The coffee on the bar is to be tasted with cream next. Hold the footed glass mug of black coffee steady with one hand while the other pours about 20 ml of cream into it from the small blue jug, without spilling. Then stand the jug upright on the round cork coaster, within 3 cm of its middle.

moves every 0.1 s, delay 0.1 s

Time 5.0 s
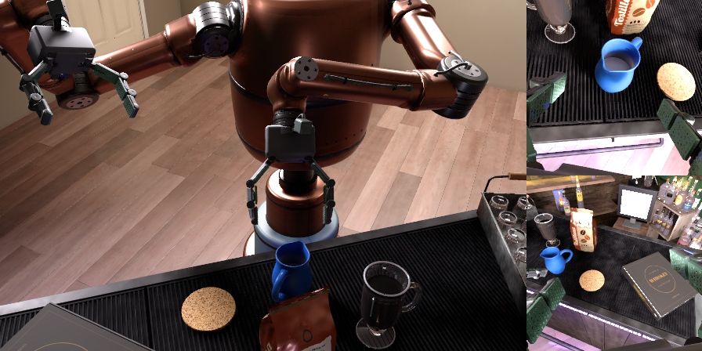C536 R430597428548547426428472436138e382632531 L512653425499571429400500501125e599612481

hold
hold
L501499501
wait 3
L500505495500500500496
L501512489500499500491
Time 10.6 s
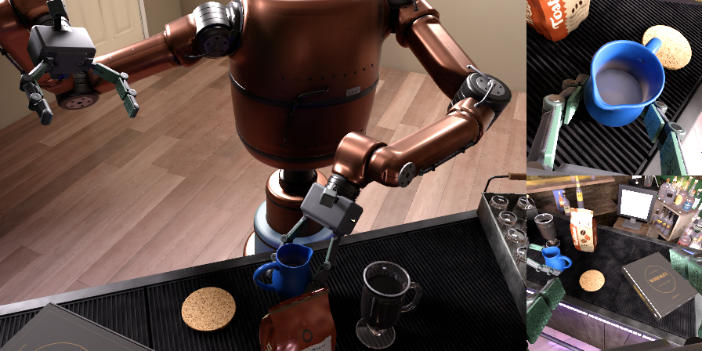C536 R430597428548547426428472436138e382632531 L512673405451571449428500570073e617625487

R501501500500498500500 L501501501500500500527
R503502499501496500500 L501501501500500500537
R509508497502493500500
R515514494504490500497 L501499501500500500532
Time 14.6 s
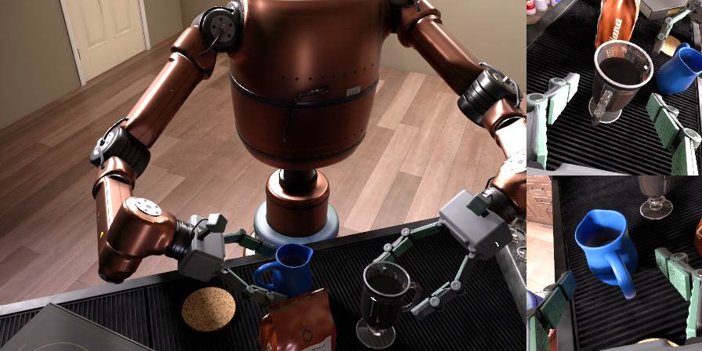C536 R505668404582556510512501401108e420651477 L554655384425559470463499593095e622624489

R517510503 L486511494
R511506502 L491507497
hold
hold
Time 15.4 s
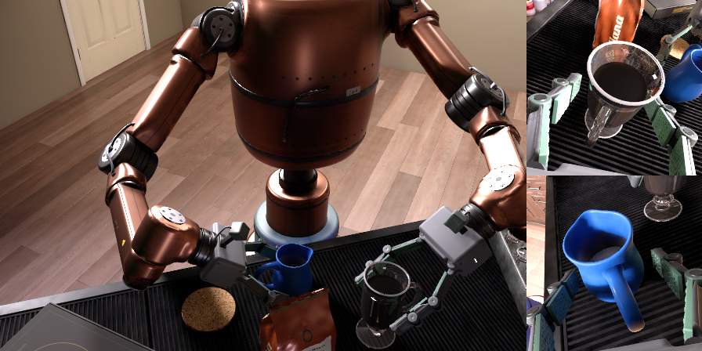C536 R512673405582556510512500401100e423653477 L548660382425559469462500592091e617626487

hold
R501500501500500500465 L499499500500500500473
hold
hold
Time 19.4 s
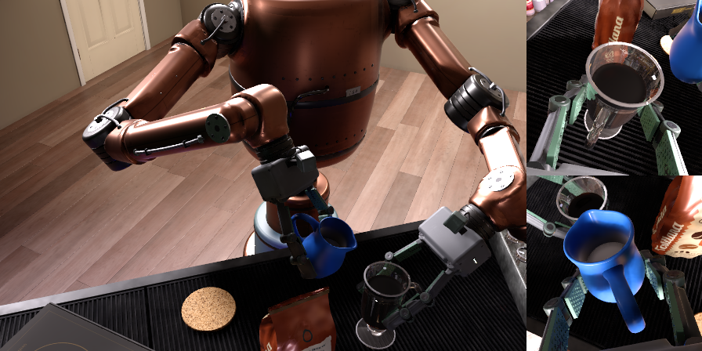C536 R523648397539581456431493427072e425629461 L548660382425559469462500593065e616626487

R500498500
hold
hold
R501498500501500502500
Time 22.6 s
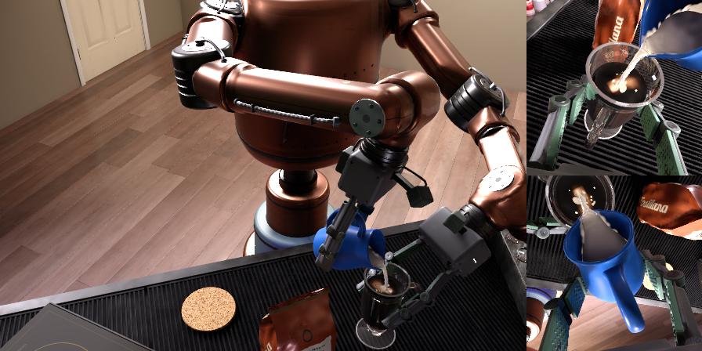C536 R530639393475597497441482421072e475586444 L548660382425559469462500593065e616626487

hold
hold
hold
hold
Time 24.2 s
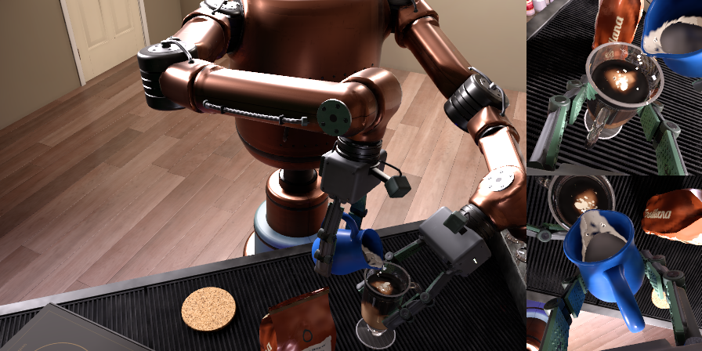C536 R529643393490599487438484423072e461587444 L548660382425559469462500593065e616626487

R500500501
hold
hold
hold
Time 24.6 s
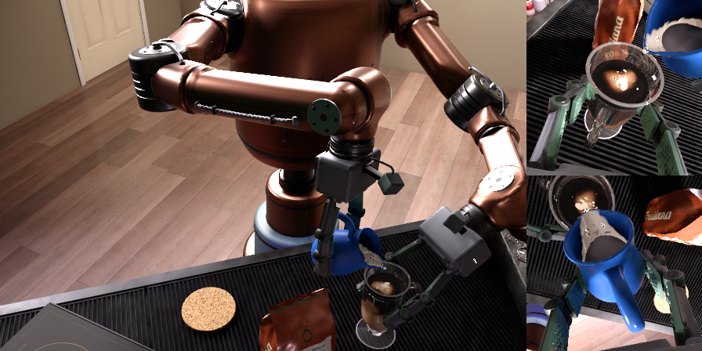C536 R529643394495599484437484424072e457588445 L548660382425559469462500593065e616626487

hold
hold
hold
hold
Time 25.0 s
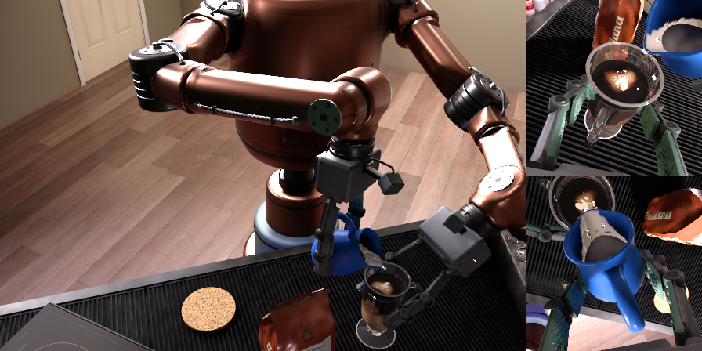C536 R529643394495599484437484424072e457588445 L548660382425559469462500593065e616626487

hold
hold
hold
hold
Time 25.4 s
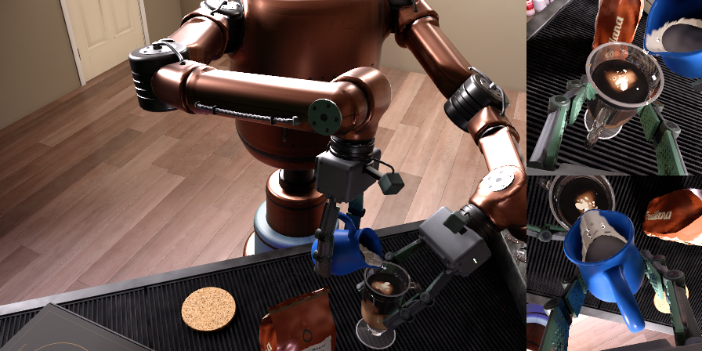C536 R529643394495599484437484424072e457588445 L548660382425559469462500593065e616626487

hold
hold
hold
L500500500500500500526
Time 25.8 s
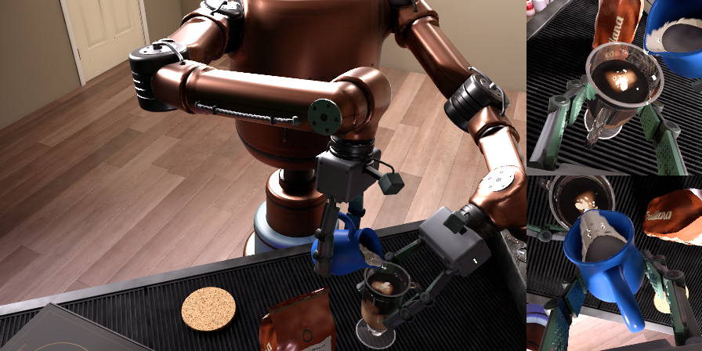C536 R529643394495599484437484424072e457588445 L548660382425559469462500593065e616626487

R500500501499500498500
R499501501497500495500 L501499501500500500534
R498502502494500491500
R496502502492500487500
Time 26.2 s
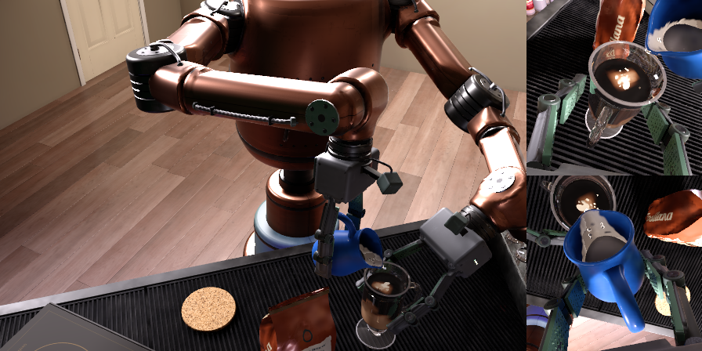C536 R529644394497598482437485424072e455588445 L548660382425559469462500592085e616626487

R495502503490500484500 L503497503
R494504504489500482500 L507493504
R493504506489500481500 L517486507
R491504507489500480500 L525477511
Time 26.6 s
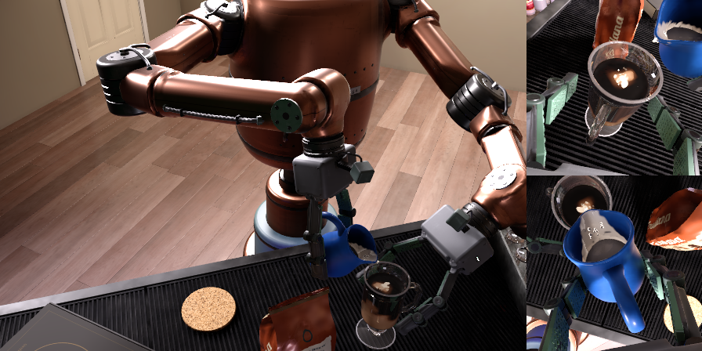C536 R528645394514595471434487426072e442591449 L549659382425559469462500592101e617625488

R488503507489500480500 L533466515
R486504506488500481500 L537457517
R484504506488500481500 L536453516
R481505505488500481500 L532453515
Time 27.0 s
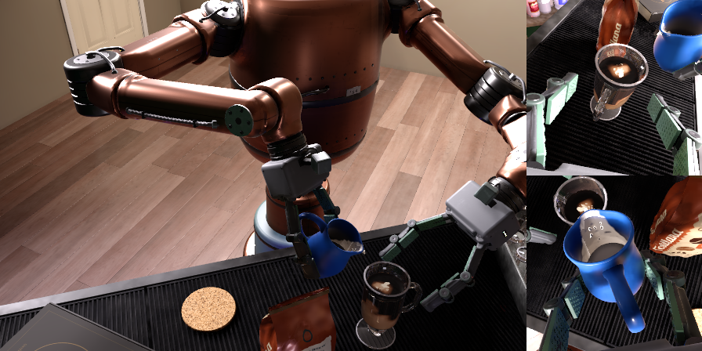C536 R524647396534584458432492427072e424596457 L560648387425559469462500592101e628623491

R476506503488501481500 L524462511
R470508502488502481500 L517473508
R462511501489504482500 L509485504
R453513499489506483500 L504493502
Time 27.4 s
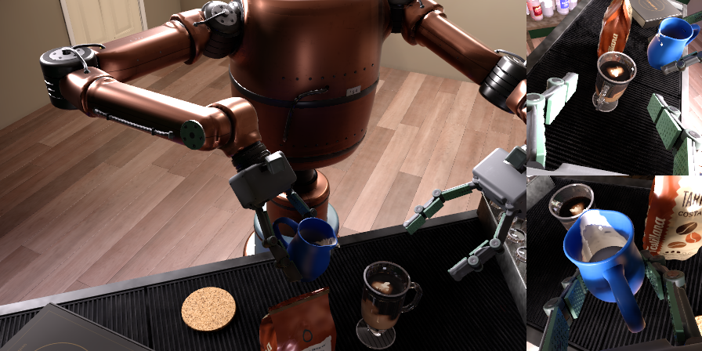C536 R516650397550568447429497429072e407599470 L568636390425559469462500592101e636617493

R445515499492508488500
R440516498495510493500
R438517498498511498500e479478534
R438519498499511500500e484478529
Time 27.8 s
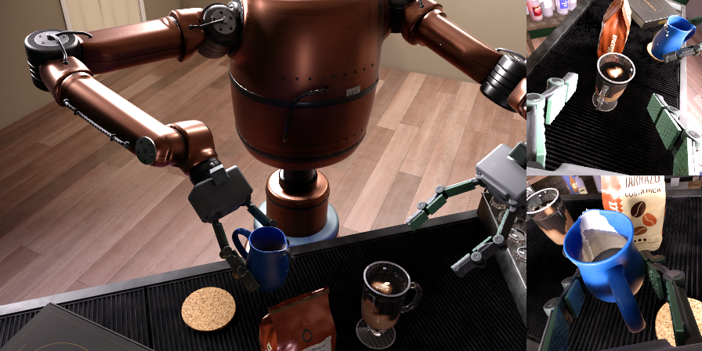C536 R498655396553556436423500436072e395596485 L568635390425559469462500593101e636616493

R440524498500510501500
R445528498500509501500
R458531499
R473529499
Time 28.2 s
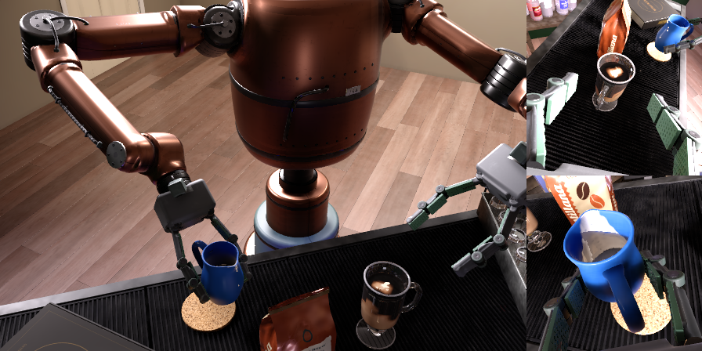C536 R479663396545556431416500445072e390590494 L568635390425559469462500593101e636616493

R487523500
R495517500500501500500
R498511501
R499506501
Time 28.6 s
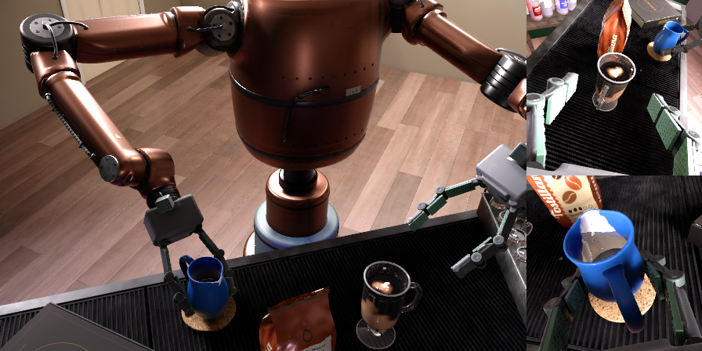C536 R474671395544556430415500447072e389593495 L568635390425559469462500593101e636616493

hold
hold
hold
R500503501501500500528
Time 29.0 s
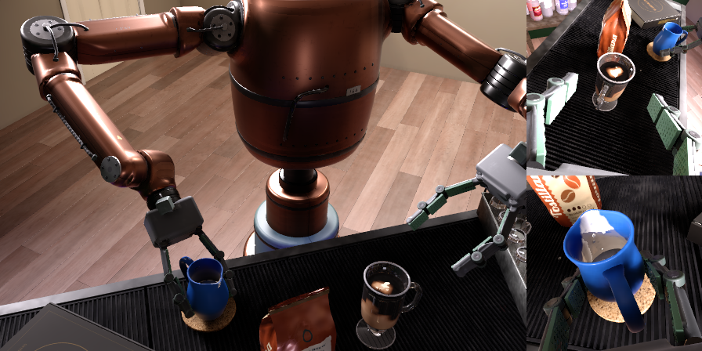C536 R474672395544555429415500447072e389594495 L568635390425559469462500593101e636616493

hold
hold
hold
hold
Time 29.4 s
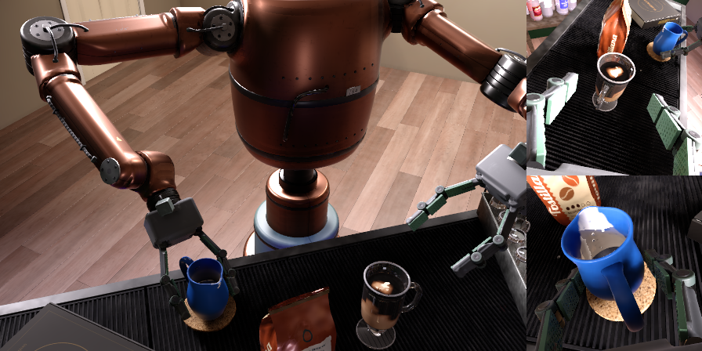C536 R474672395544556430415500447090e389594495 L568635390425559469462500593101e636616493

hold
R500500501500500500508
hold
R500499501
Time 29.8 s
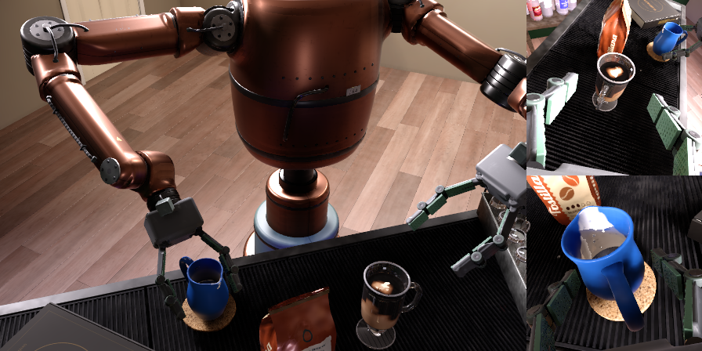C536 R474673395544556430415500447103e389594495 L568635390425559469462500593101e636616493

hold
hold
R498498503
R496495506
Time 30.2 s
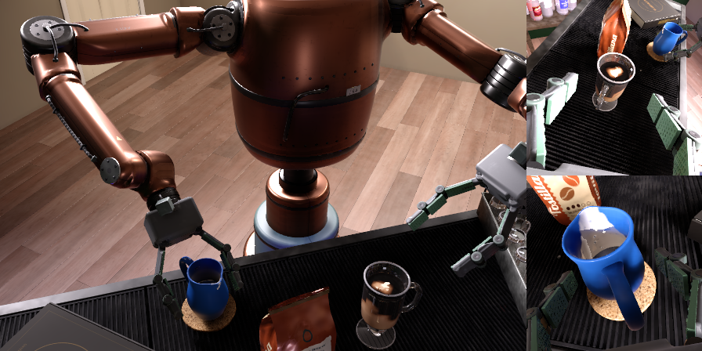C536 R473672396544556430415500447109e389594495 L568635390425559469462500593101e636616493

R492489513
R488483520
R483475528
R480468533
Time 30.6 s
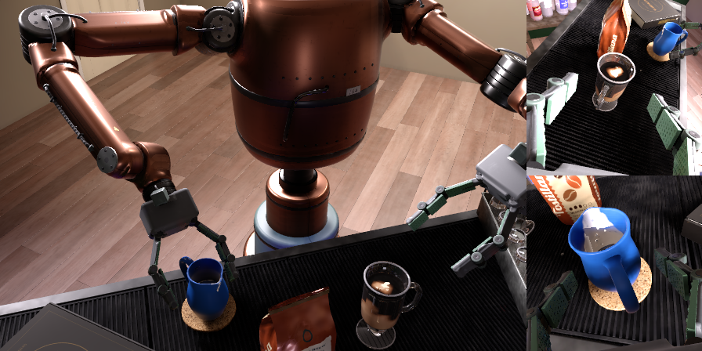C536 R471669400544556430415500447109e388589498 L568635390425559469462500593101e636616493

R478461536
R479457536
R481457533
R484461528
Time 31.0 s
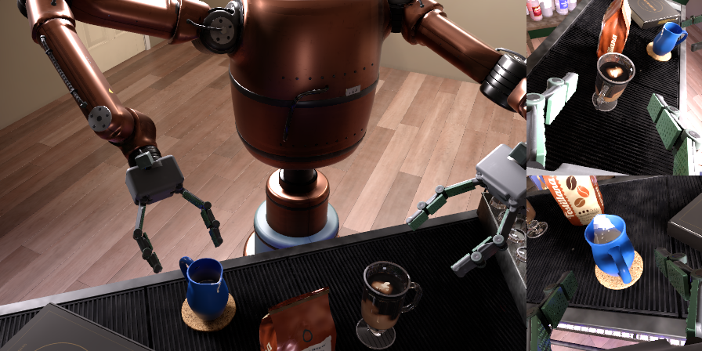C536 R463656411544556430415500447109e389569509 L568635390425559469462500593101e636616493

R488470521
R493479514
R496489508
hold
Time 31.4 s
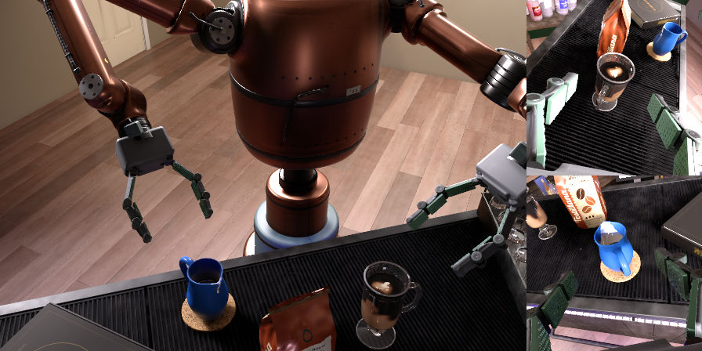C536 R460646418544556430415500447109e394552519 L568635390425559469462500593101e636616493

hold
hold
hold
hold
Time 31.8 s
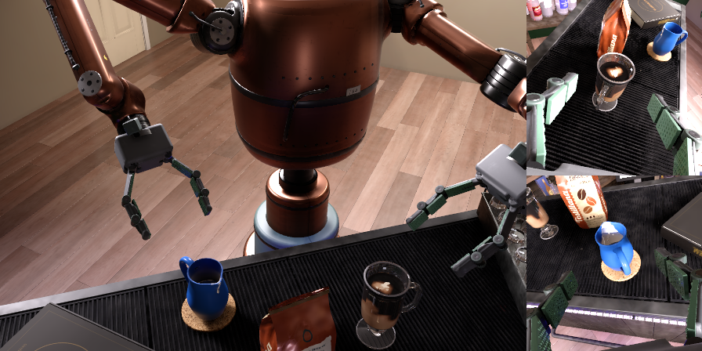C536 R459646418544556430415500447109e395550520 L568635390425559469462500593101e636616493

hold
hold
hold
hold
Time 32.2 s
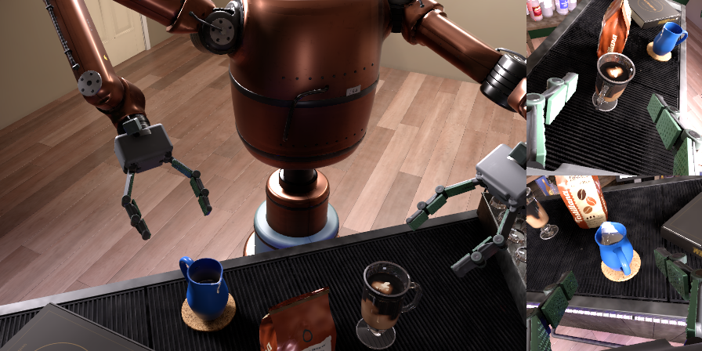C536 R459646418544556430415500447109e395550520 L568635390425559469462500593101e636616493

hold
hold
hold
hold
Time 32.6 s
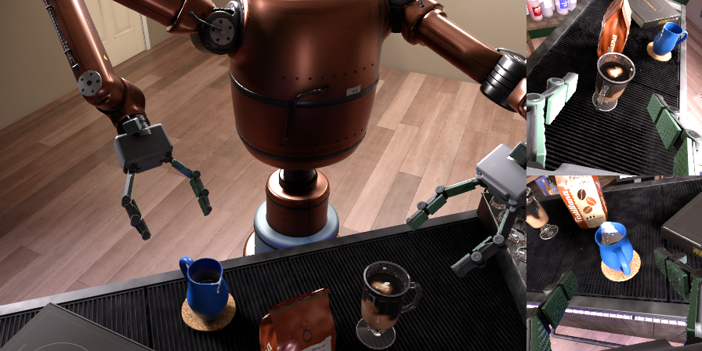C536 R459646418544556430415500447109e395550520 L568635390425559469462500593101e636616493

hold
hold
hold
hold
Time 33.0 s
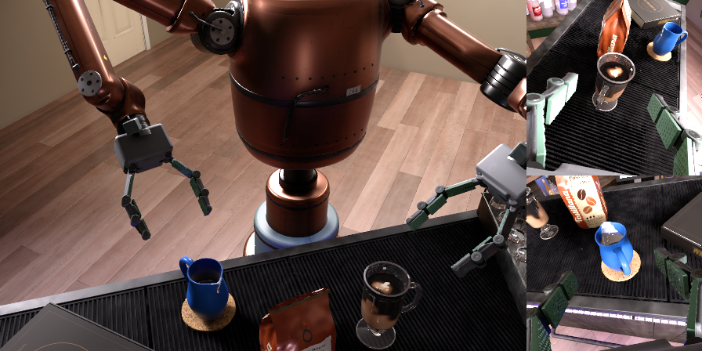C536 R459646418544556430415500447109e395550520 L568635390425559469462500593101e636616493

done
